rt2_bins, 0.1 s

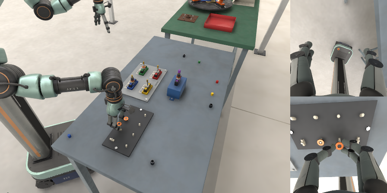R 434 -448 876, 0 0 -100, -70 -72 0, 12, tips 0 -15 145, 12 16 146, -12 13 146. L 509 258 994, 0 0 -100, 31 -95 0, 126, tips 0 75 145, 12 -74 147, -12 -74 147. Base. Camera 382 -944 1512, 23 67 -70, 94 -33 0

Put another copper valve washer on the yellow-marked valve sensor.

0 128 128 128 128 128 128 255 128 128 128 128 128 128 128 128 128 128 128 128 128 128 128 0 128 128 128 128 128 128 128 128 128 128 128 128
